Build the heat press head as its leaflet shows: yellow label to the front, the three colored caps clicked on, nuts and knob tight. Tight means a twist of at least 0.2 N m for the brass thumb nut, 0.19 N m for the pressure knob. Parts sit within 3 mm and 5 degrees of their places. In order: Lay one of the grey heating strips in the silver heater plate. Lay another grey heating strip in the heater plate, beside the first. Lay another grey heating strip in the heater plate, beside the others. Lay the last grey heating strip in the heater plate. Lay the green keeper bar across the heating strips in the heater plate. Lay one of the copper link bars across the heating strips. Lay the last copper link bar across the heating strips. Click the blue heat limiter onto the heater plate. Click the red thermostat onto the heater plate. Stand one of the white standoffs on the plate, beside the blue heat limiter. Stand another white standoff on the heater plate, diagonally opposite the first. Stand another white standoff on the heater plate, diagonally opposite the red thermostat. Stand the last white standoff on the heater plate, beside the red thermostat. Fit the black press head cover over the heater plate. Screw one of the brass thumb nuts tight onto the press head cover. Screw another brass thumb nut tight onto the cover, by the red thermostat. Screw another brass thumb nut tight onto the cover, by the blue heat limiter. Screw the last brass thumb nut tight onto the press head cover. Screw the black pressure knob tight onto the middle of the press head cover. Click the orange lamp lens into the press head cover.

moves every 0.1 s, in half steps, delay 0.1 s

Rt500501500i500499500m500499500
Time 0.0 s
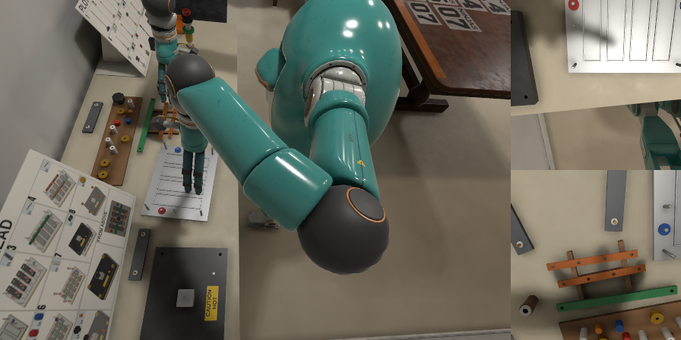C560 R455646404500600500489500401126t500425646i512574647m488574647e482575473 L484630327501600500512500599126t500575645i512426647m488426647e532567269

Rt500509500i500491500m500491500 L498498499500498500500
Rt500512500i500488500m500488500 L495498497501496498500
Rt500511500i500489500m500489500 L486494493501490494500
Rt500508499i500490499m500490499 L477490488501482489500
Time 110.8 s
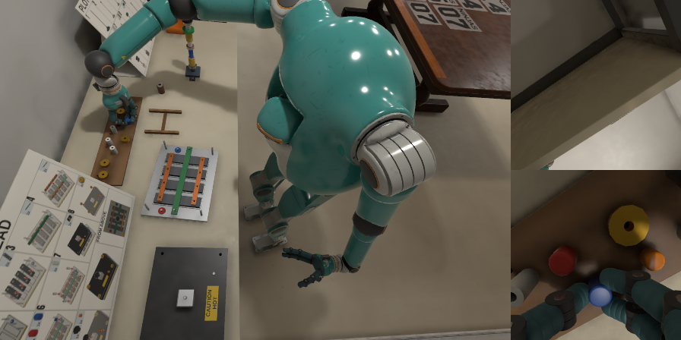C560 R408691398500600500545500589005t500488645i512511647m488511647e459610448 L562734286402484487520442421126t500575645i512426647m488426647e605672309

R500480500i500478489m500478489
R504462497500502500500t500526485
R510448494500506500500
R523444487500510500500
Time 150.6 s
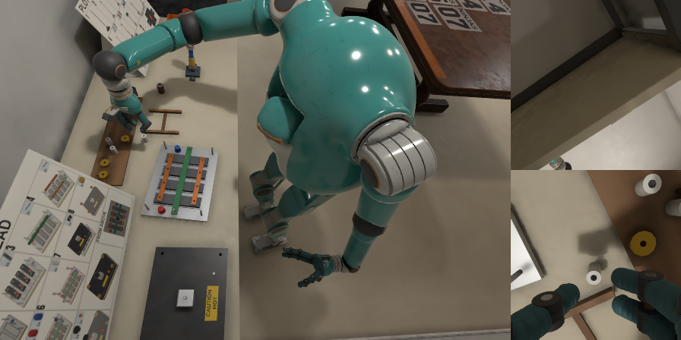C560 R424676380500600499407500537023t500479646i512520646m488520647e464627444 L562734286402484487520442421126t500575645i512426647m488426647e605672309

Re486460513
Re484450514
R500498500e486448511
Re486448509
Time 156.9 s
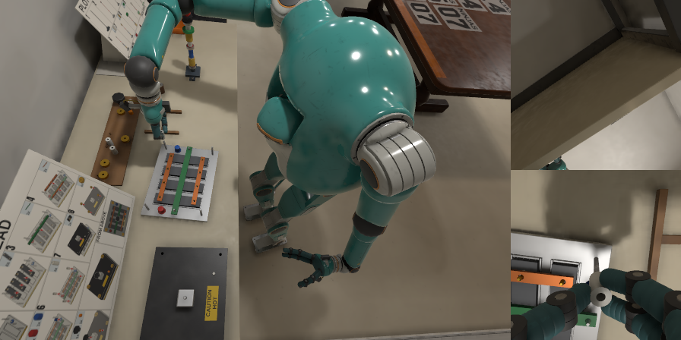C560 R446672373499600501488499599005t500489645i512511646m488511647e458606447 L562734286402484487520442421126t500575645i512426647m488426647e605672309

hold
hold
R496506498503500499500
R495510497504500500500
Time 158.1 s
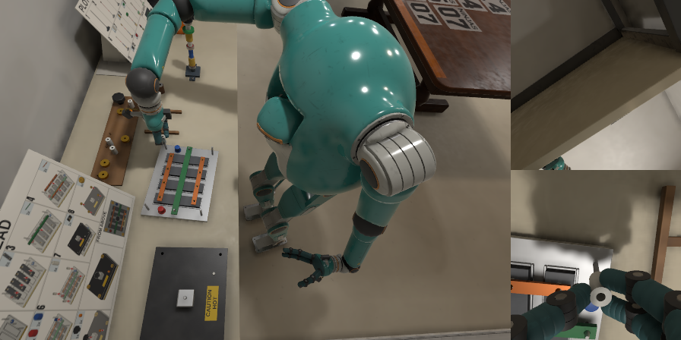C560 R446677372499600505488495599005t500489645i512511646m488511647e457609443 L562734286402484487520442421126t500575645i512426647m488426647e605672309

hold
R500514500
R500530500
R500538500
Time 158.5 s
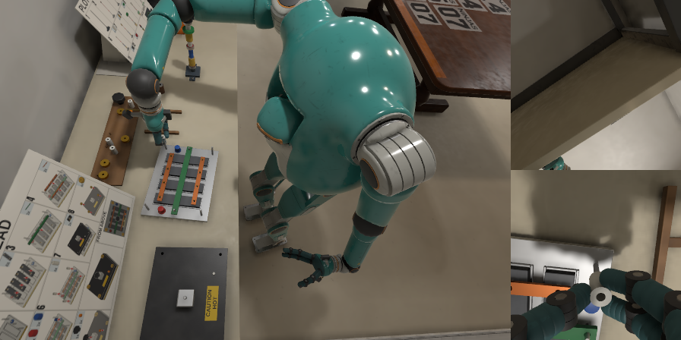C560 R446678372499600505488495599005t500489645i512511646m488511647e458609443 L562734286402484487520442421126t500575645i512426647m488426647e605672309

R500536500
R502532501
R500524500
R500512500
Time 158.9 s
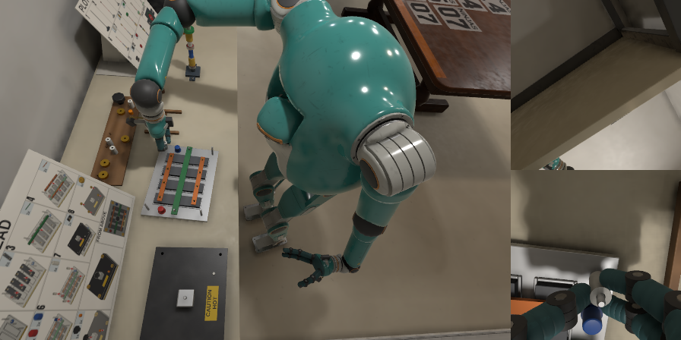C560 R446686373500600505488495599004t500489645i512511646m488511647e458613442 L562734286402484487520442421126t500575645i512426647m488426647e605672309

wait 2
Rt500505498i500496498m500495498
Rt500502499i500498499m500498499
Rt500499500i500501500m500501500
Rt500498500i500502500m500502500
Rt500497500i500503500m500504500
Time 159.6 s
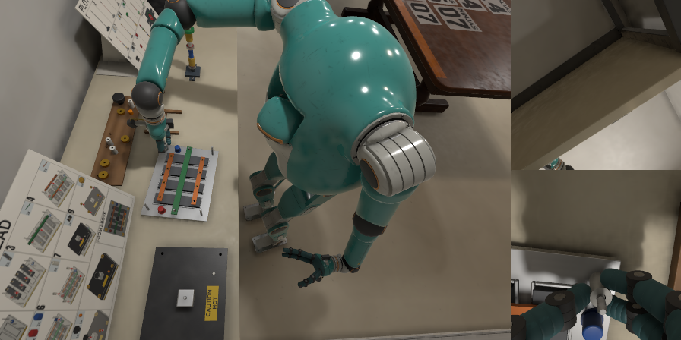C560 R446687372499600505488495599006t500488645i512512646m488512647e458614442 L562734286402484487520442421126t500575645i512426647m488426647e605672309

Rt500496500i500504500m500505500
Rt500493500i500507500m500507500
Ri500505500m500505500
hold
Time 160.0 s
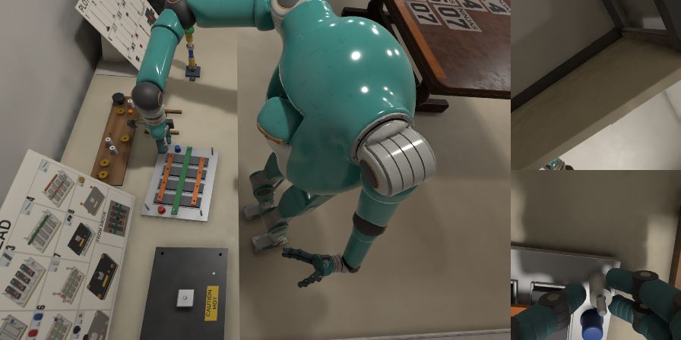C560 R446687373499600505488495599017t500483645i512517646m488517647e458614442 L562734286402484487520442421126t500575645i512426647m488426647e605672309

Rm500501500
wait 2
R500498500
R500486500
R498472499
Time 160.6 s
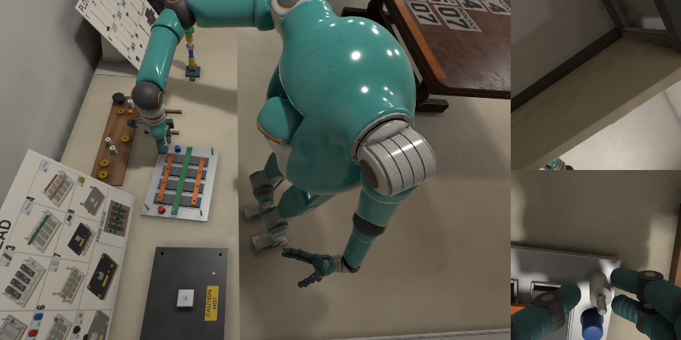C560 R446687373499600505488495599022t500480645i512519646m488519647e458614442 L562734286402484487520442421126t500575645i512426647m488426647e605672309

R496458500500504500500
R492452498500506500500
R475458496498512499500
R454466492498522499500
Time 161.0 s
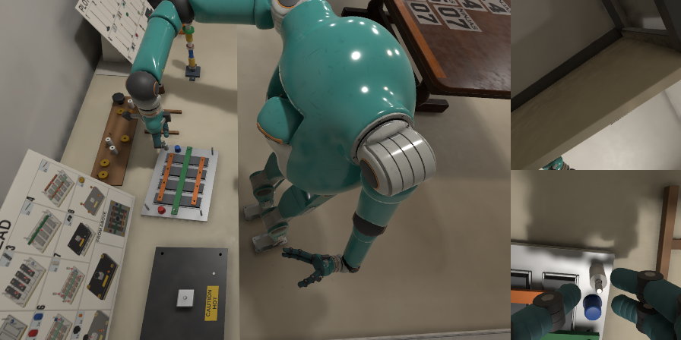C560 R444678372499600505491495599022t500480645i512519646m488519647e458610443 L562734286402484487520442421126t500575645i512426647m488426647e605672309

R433478490498528499500
R420488486497532501500
R413494486496534503500
R413498486496534503500
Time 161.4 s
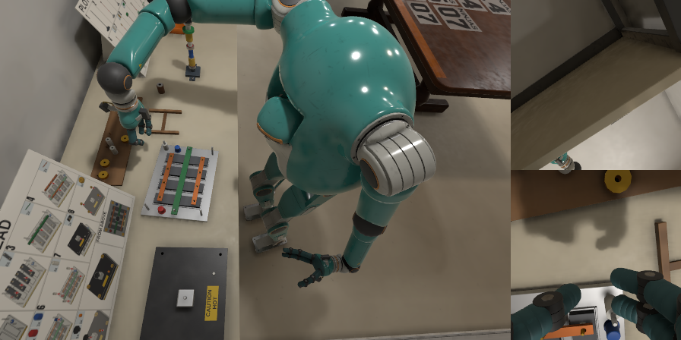C560 R429674370501600503513497599022t500480645i512519646m488519647e456608439 L562734286402484487520442421126t500575645i512426647m488426647e605672309

R414500487497532501500
R417500486499532502500
R429502488498528504500
R444504491498522504500
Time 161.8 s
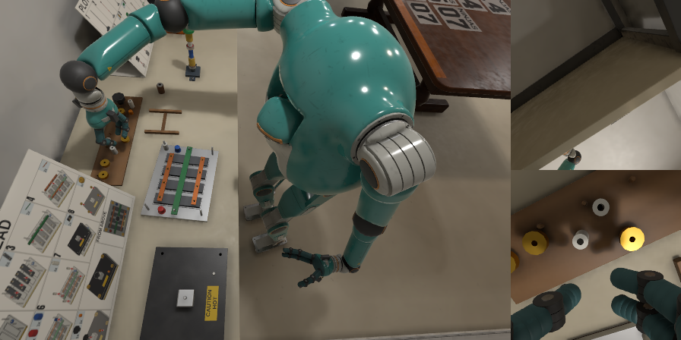C560 R411674367501600501537499593022t500480645i512519646m488519647e455608428 L562734286402484487520442421126t500575645i512426647m488426647e605672309

R464512495499514502500
R483516498499506502500
R494514499
hold
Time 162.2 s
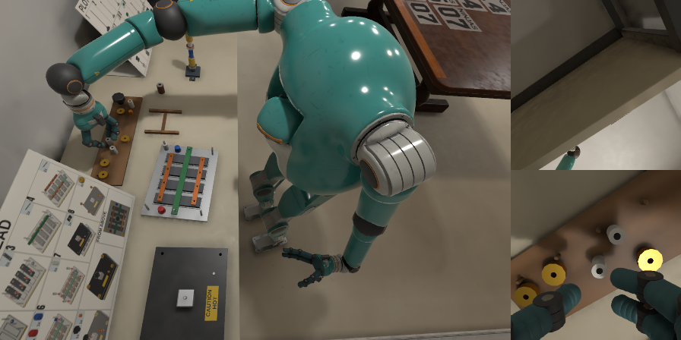C560 R404676366500600500545500589022t500480645i512519646m488519647e455608420 L562734286402484487520442421126t500575645i512426647m488426647e605672309

hold
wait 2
R500502500
R500512500
R502526501
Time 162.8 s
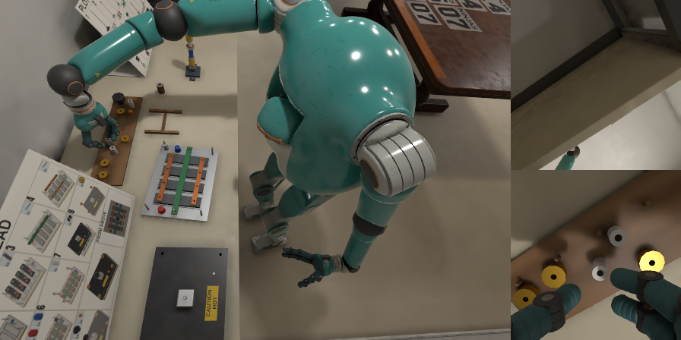C560 R404677366500600500545500589022t500480645i512519646m488519647e455609420 L562734286402484487520442421126t500575645i512426647m488426647e605672309

R502538501499502502500
R499544502
R499538502
R500526500
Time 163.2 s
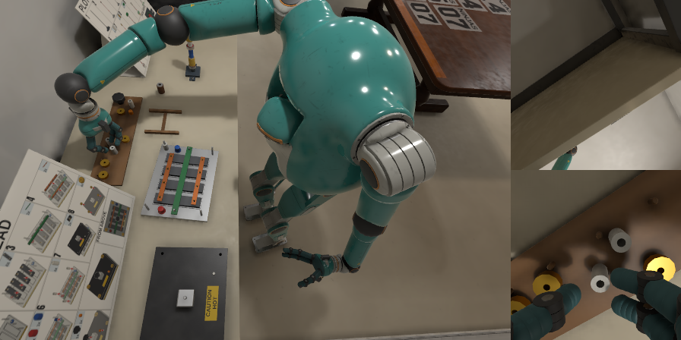C560 R405684366499600500545501589022t500480645i512519646m488519647e456613419 L562734286402484487520442421126t500575645i512426647m488426647e605672309

R500514500
hold
hold
Rt500503500i500497500m500496500
Rt500504500i500496500m500495500
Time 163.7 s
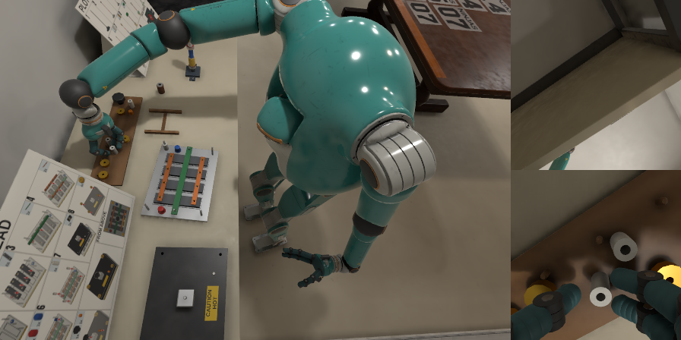C560 R404688366499600500545501589022t500480645i512519646m488519647e457614418 L562734286402484487520442421126t500575645i512426647m488426647e605672309

Rt500504500i500496500m500495500
Rt500504500i500496500m500495500
Rt500504500i500496500m500495500
Rt500504500i500496500m500495500
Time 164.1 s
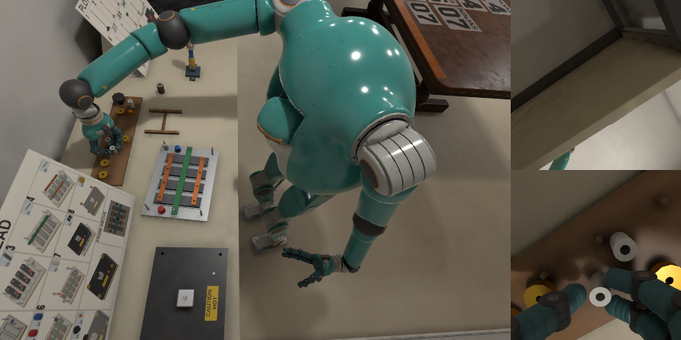C560 R405688366499600500545501589010t500486645i512514646m488513647e457614418 L562734286402484487520442421126t500575645i512426647m488426647e605672309

Rt500504500i500496500m500495500
Rt500499500i500496500m500494500
Rt500501500i500499500m500498499
Rt500505498i500498499m500497498
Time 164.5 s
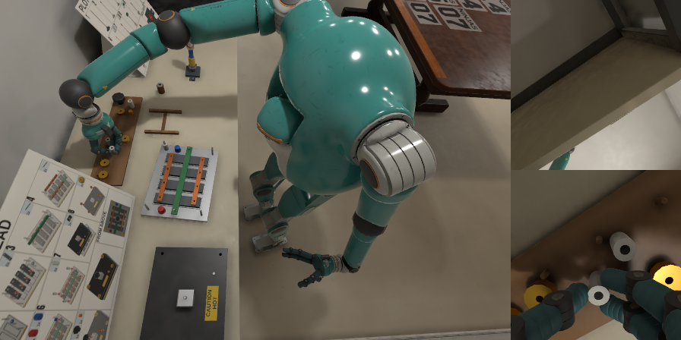C560 R405688366499600500545501589007t500486646i512511647m488509648e457614418 L562734286402484487520442421126t500575645i512426647m488426647e605672309

Rt500509496i500496498m500496497
hold
R500498500i500495498m500494498
R500484500t500507498
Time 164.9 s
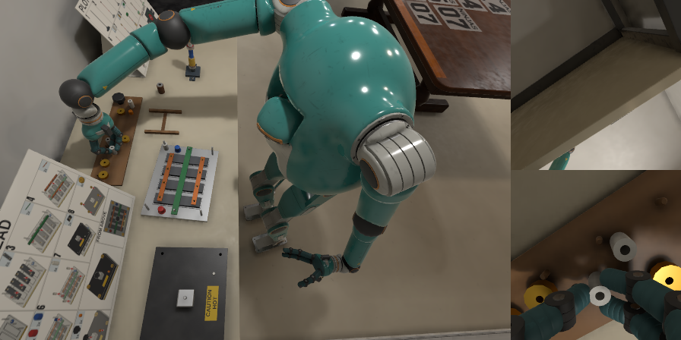C560 R405688366499600500545501589005t500489644i512511646m488510646e457614418 L562734286402484487520442421126t500575645i512426647m488426647e605672309

R502468496500496500500t500506498
R511450492500490500500
R524440483500484500500
R545440469500478500500
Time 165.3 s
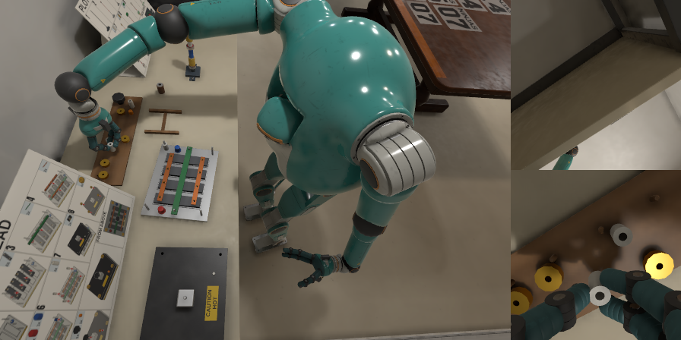C560 R406680365499600500541501591005t500488645i512511646m488510647e456611420 L562734286402484487520442421126t500575645i512426647m488426647e605672309

R567454458501474498500
R581466447500472500500
R587478441500472500500
R591490441501470498500
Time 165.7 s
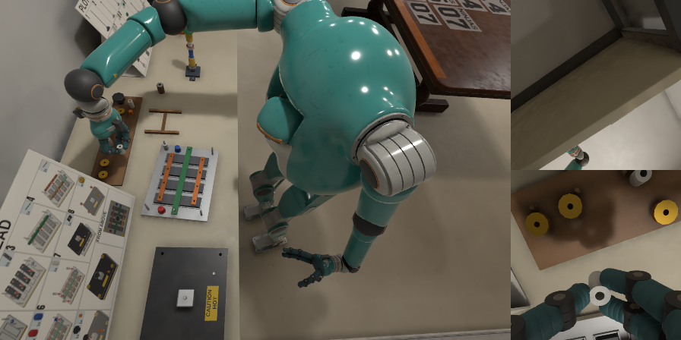C560 R421670355498600499522501598005t500488645i512511646m488510647e455606423 L562734286402484487520442421126t500575645i512426647m488426647e605672309

R591496441501470498500
R590498439500470500500
R590500439500472500500
R592500440500472500500
